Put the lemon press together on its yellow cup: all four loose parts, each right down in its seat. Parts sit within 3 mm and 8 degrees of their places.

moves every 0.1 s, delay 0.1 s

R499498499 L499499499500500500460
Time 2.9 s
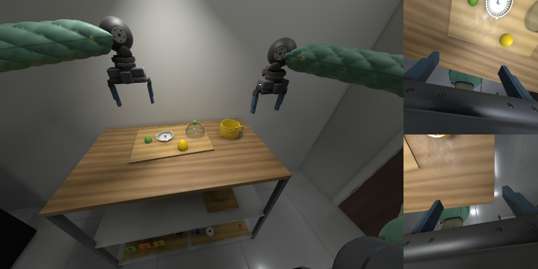C535 R566561389500600500597500526110e668525317 L432549378500600500597500526110e337512297

L500503502500500500460
L502511508500499500460
L504522516500497500460
L506531523500496500460
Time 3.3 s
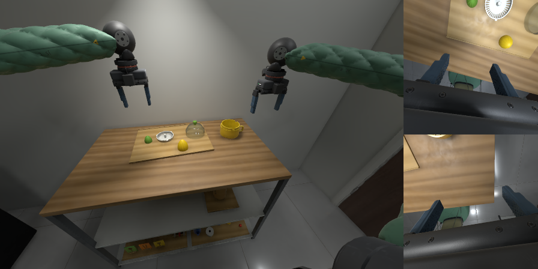C535 R565561389500600500597500526110e667525317 L433553381500600500596500527065e338513298

L507538528501496500500e514518524
L507540529501496500500e515519524
L507541530501496500500e517520525
L507542530500496500500e518521525
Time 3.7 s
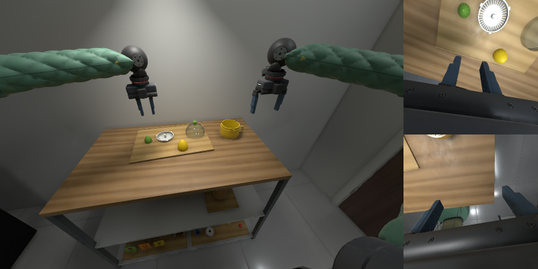C535 R565561389500600500597500526110e667525317 L436569393500600500594500533036e342519306

L507541529501496500500
L507543529501496500500
L506541527501496499500
L506541526501496499500
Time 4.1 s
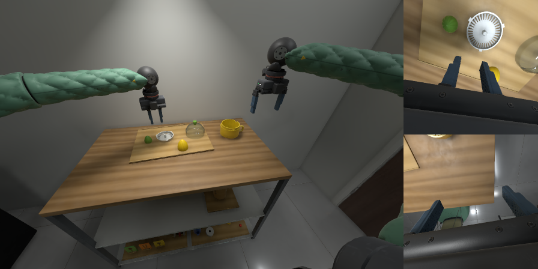C535 R565561388500600500597500526110e667525316 L439590407500600499592500539036e350530317

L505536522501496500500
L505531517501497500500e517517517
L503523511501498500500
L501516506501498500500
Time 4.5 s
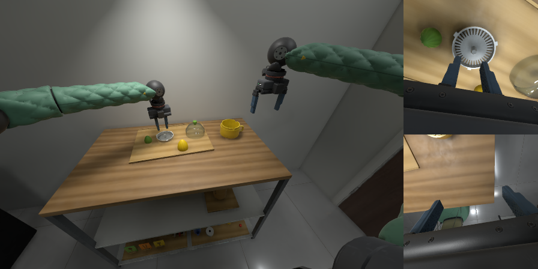C535 R565561388500600500597500526110e667525316 L441602415500600500590500543036e354535321

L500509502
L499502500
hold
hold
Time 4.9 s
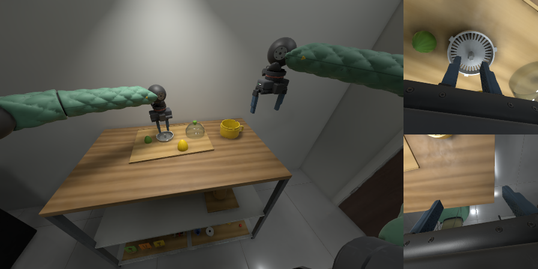C535 R565561388500600500597500526110e667525316 L441606416500600500590500544036e355537323

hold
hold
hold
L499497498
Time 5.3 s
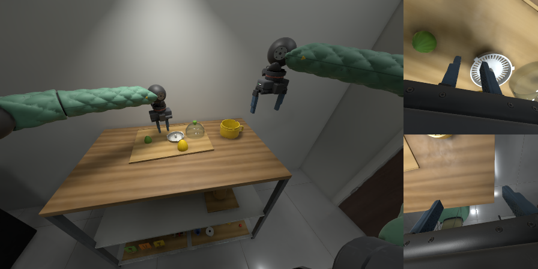C535 R565561388500600500597500526110e667525316 L441606416500600500590500544036e355537323

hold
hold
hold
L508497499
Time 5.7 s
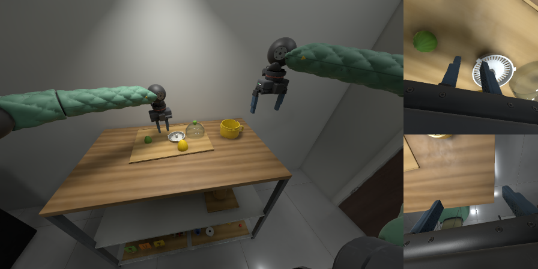C535 R565561388500600500597500526110e667525316 L441606416500600500590500544036e355537323

L516496498500501500500
L525495498
L529496498500501500500
L530497498500501500500
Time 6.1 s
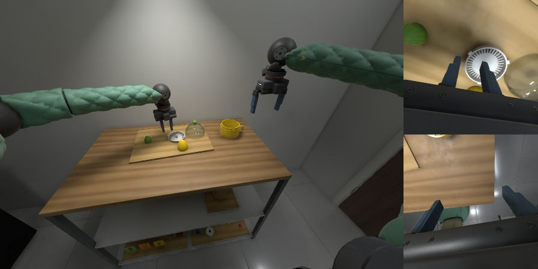C535 R565561388500600500597500526110e667525316 L449605416500600500590500543036e359537325

L525500498
R499498498 L516502498500501500500
L510504498
hold
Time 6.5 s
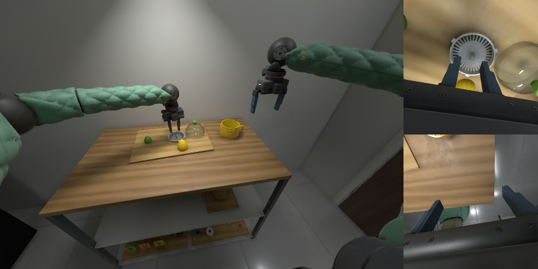C535 R565561388500600500597500526110e667525316 L458606415500600500591500542036e365537329

hold
hold
L500506499
L500514499500500499500
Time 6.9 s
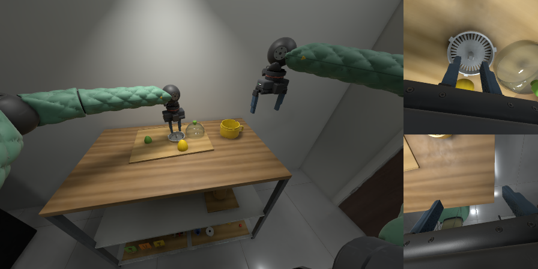C535 R565561388500600500597500526110e667525316 L459606415500600500591500542036e365538330

L499519499
L498518499e504512504
L499514499e504508503
L500509499
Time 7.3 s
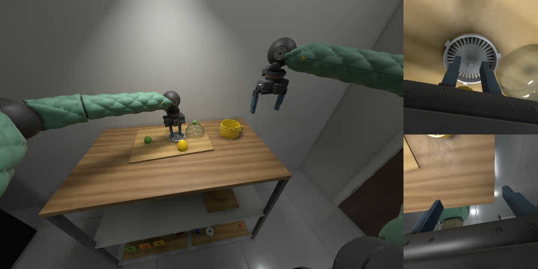C535 R565562388500600500597500526110e667525316 L459615415500600500591500542036e365542330

L500504499
hold
L499499498500501500471
hold
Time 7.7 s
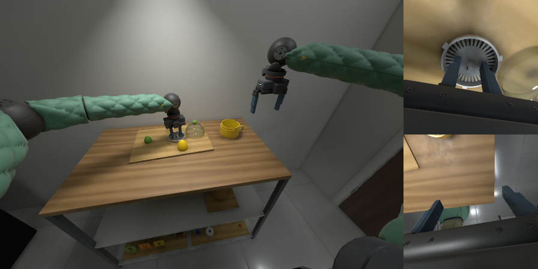C535 R565561388500600500597500526110e667525316 L459616415500600500591500542036e366542331

L500498499
hold
hold
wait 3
R508498494 L499488499
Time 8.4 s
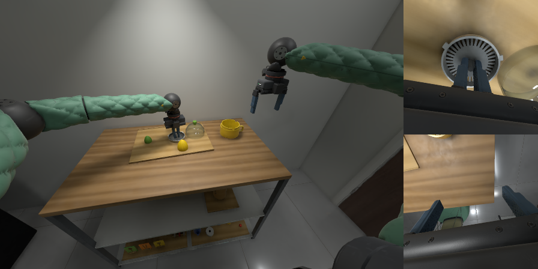C535 R565561388500600500597500526110e667525316 L459616415500600500591500541012e366542331

R517498490 L499475499
R523498487 L501459499
R524498486 L505450499500502500500
R519498488 L513447501500503500500
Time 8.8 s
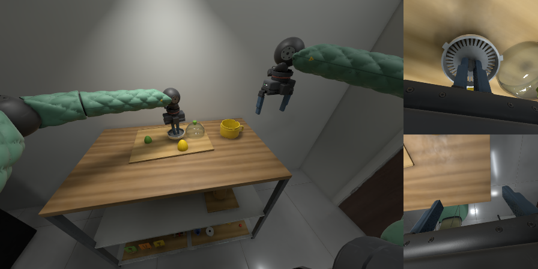C535 R571561385500600500597500526110e671530311 L459607415500600500591500541012e365538330

R513499492 L523450503500504500500e524479510
R506499496 L535459505500504500500e535482516
L544468507500504500500e542487519
L552478507500504500500
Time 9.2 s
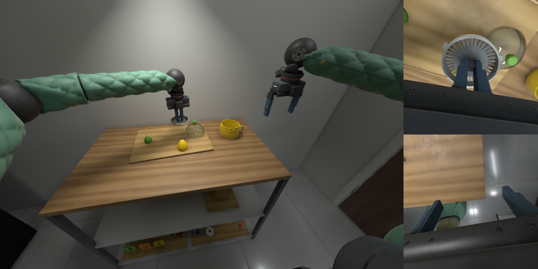C535 R577562382500600500597500526110e674535307 L468587417500600500593500536012e373528333

L554484508501504500500
L556492507501505500500
L556496508501505500500
L555502508500504500500
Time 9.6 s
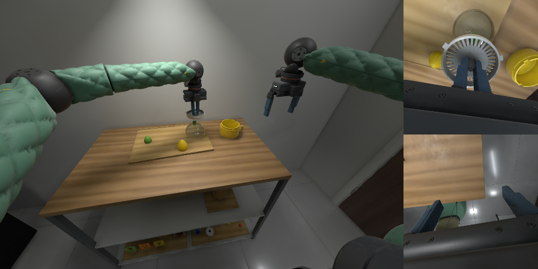C535 R577562382500600500597500526110e674535307 L491581421500600500595500530012e392525341

L556505508500504500500
L556509507501504500500e560509514
L555511507501504500500
L552514507501504499500
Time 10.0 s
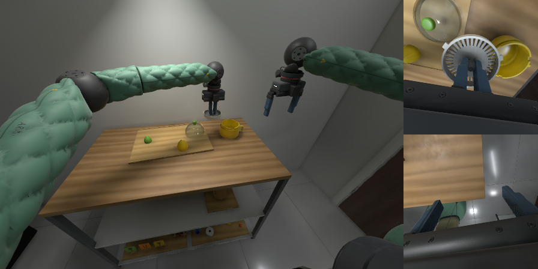C535 R577562382500600500597500526110e674535307 L514584424500600499597501524012e413527347

L548517507501504499500
L538519505501503500500
L528519503501503500500
L516516502
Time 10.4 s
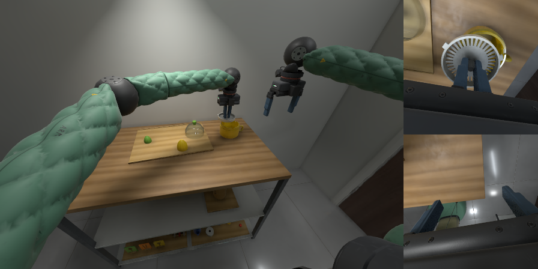C535 R577561382500600500597500526110e673534307 L534591428500600499598500519012e433532350

L506513500
L501506499
L499501499
hold
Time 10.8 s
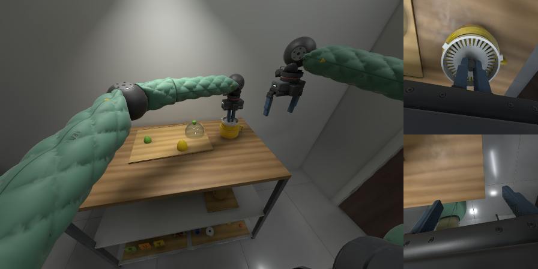C535 R577561382500600500597500526110e673534307 L538597428500600500598500518012e438536350

hold
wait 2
R499497498
R498496497
hold
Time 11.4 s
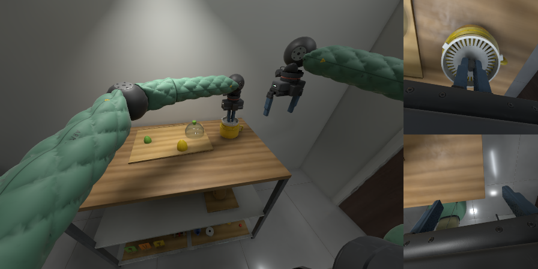C535 R577561382500600500597500526110e673534307 L538597429500600500598500518012e438536350

hold
hold
L500499498500501500500
L500500498
L500501497500501500500
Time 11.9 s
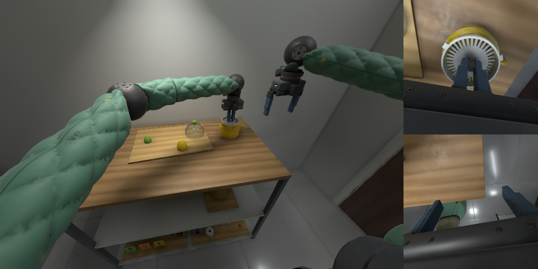C535 R576561381500600500597500526110e673534307 L538597428500600500598500517012e438536350

L500502498
L500503498
L499503499
L499503499
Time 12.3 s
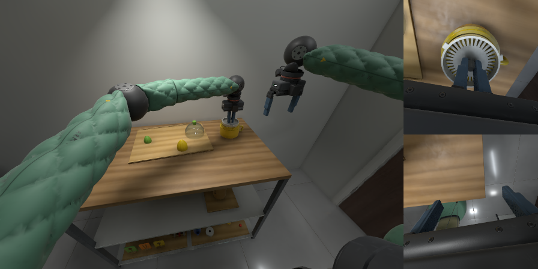C535 R576561381500600500597500526110e673534307 L539599428500600500599500516012e438537350

L499503499
L499503498
L499504498
L499504499
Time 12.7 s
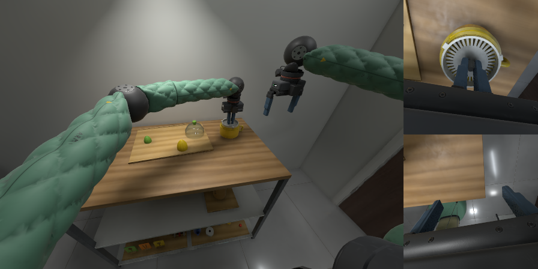C535 R576561381500600500597500526110e673534307 L539601428500600500599500516012e438538350

L500503499
L500503499
L499503498
L499503498
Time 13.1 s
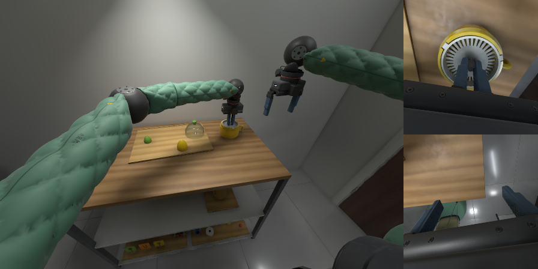C535 R576561381500600500597500526110e673534307 L539603428500600500599500516012e438539351

L499498498
hold
hold
hold
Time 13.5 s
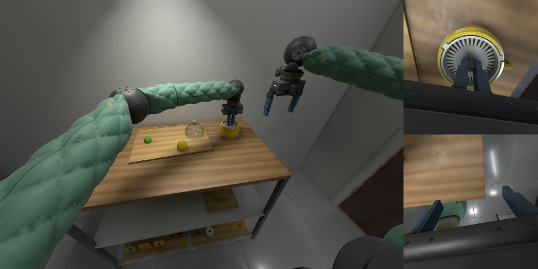C535 R576561382500600500597500526110e673534307 L539603428500600500599500516012e438539351

hold
hold
L499498499500500500515
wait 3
L500498499
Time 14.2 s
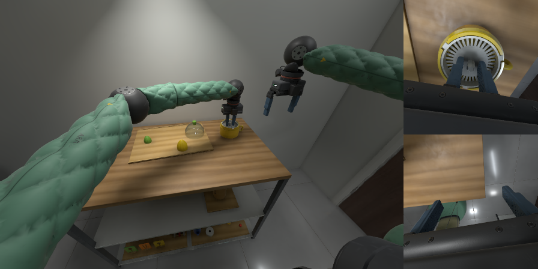C535 R576561381500600500597500526110e673534307 L539603428500600500599500516027e438539351

L500491499
L499482499
L491476497
L481477495500500500539
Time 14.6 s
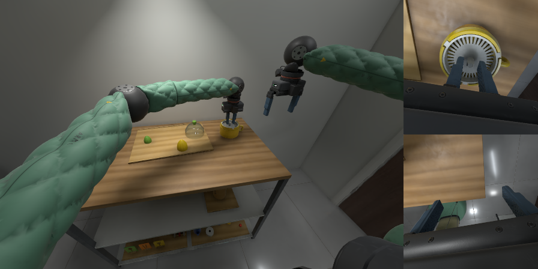C535 R576561381500600500597500526110e673534307 L539599428500600500599500516027e438538350

L467480494500499499500
L456485492
L448489490500499500500
L447491489500499500500
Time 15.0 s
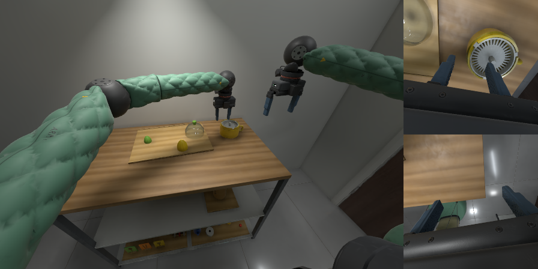C535 R576561381500600500597500526110e673534307 L524592426501600500599499517065e424533349

L447493490500498500500
L447495490
L445496489
L446496489499499500500e460500488
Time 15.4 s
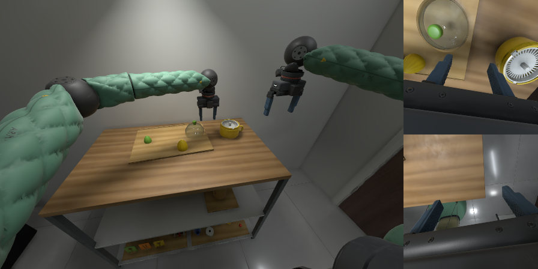C535 R577561382500600500597500526110e674534307 L502590422500600501598499519066e402531345

L445497490e460500486
L445498490500498500500
L447500490
L446501490
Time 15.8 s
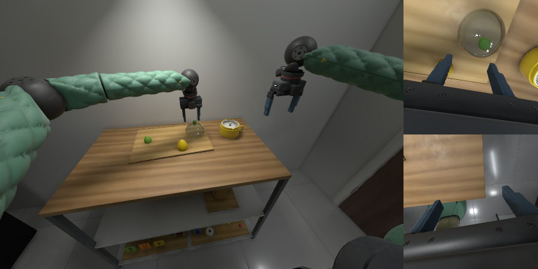C535 R577561382500600500597500526110e674534307 L479590418501600501598499521066e383530338

L446502489499499500500
L447503489e466504481
L445504490500498500500
L446504490
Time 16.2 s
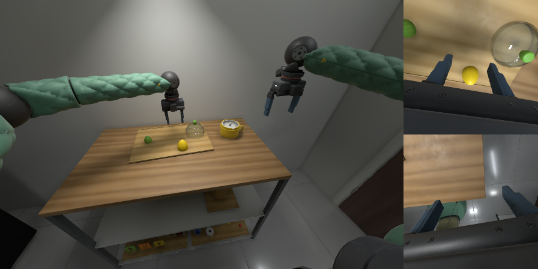C535 R577561382500600500597500526110e674535307 L457591414501600500597499522066e365531329

L446507489
L448508490499499501500
L449511490
L453513491500498500500e477508481
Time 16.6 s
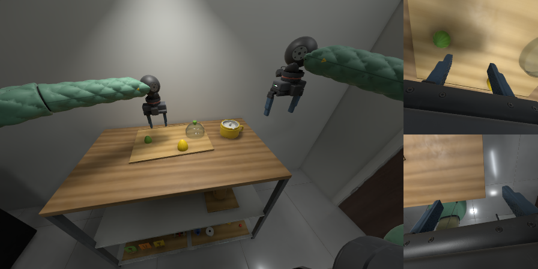C535 R577561382500600500597500526110e675535307 L435595410500600500597500524066e350534318

L461515492e481510484
L471515494e487511489
L482515496
L491512498
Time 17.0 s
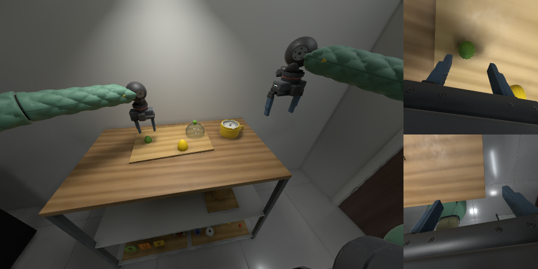C535 R578561382500600500597500526110e675535307 L421602407501600500597499525066e341537310

L496507498
L498502499
L499499499
hold
hold
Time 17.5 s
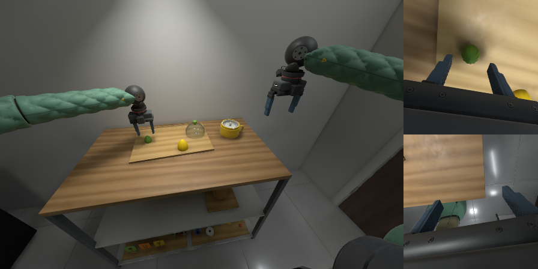C535 R578561382500600500597500526110e675535307 L419605407501600500597499526066e339538309

L499505499
L499513498500499500500
L499520498
L500522499
L500520499
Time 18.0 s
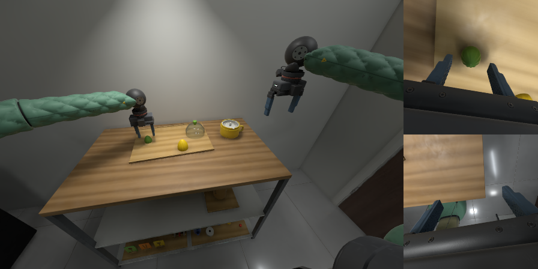C535 R578561382500600500597500526110e675535307 L419610407500600500596500526066e339541309

L500514499
L499506499
hold
hold
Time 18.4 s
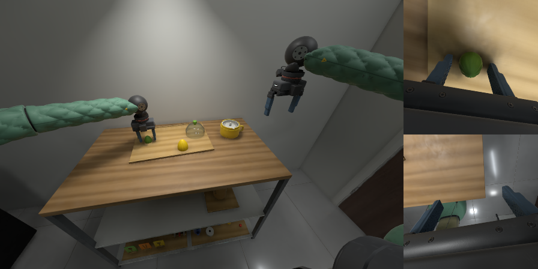C535 R578561382500600500597500526110e675535307 L419616407500600500596500526066e339544309

L500499499500500500467
hold
hold
hold
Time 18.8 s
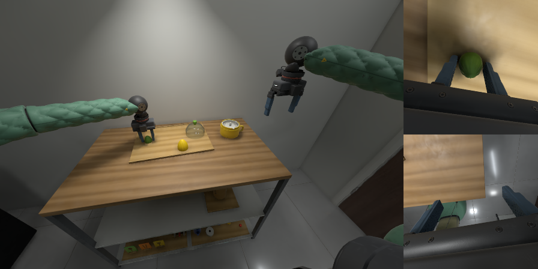C535 R578561382500600500597500526110e675535307 L419617407500600500596500526041e339545309

hold
hold
L501488499
L506477500
L518468502e514484512
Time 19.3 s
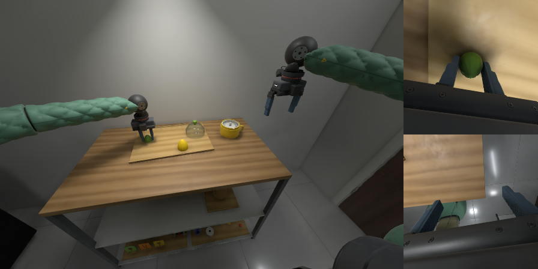C535 R578561382500600500597500526110e675535307 L420614407500600500596500526041e339544309

L532465504e523482520
L544466507
L550471508500501501500
L553477508
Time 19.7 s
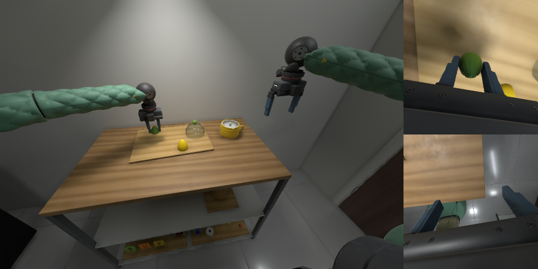C535 R578561382500600500597500526110e675535307 L434601410500600500596500526041e346537315

L554480508
L554482509
L556483509501501499500e545494529
L555486508e546494527
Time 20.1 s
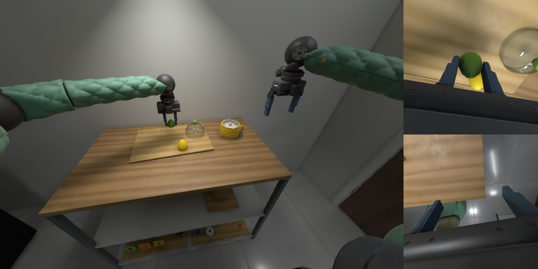C535 R577561382500600500597500526110e675535307 L457593414499600500597501525041e362533327

L556487508
L556490508
L556491509
L556492509
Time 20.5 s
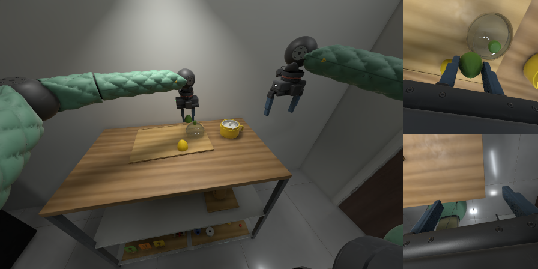C535 R577561382500600500597500526110e674535307 L481589418500600500597500525041e379530336

L555493508500501500500
L556495508e558501518
L557497509501501500500
L556498509
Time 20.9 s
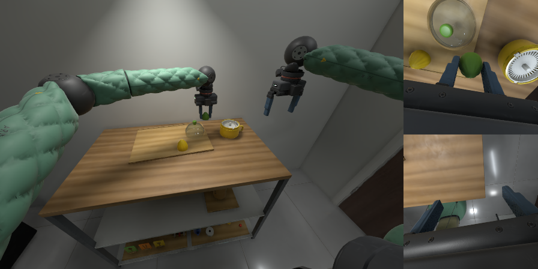C535 R577561382500600500597500526110e674534307 L505587422500600499597501524041e401529344

L555501509
L553504508
L550508507
L541512506
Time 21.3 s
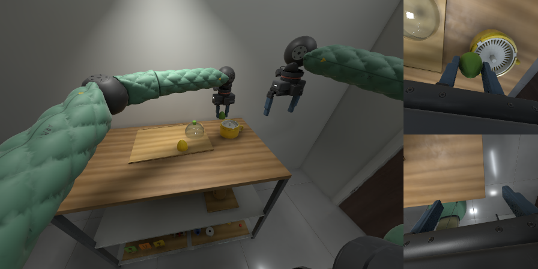C535 R577561382500600500597500526110e674534307 L528589426499600500597501524041e424530349

L529515504501501500500
L516515502
L506512500
L499506499
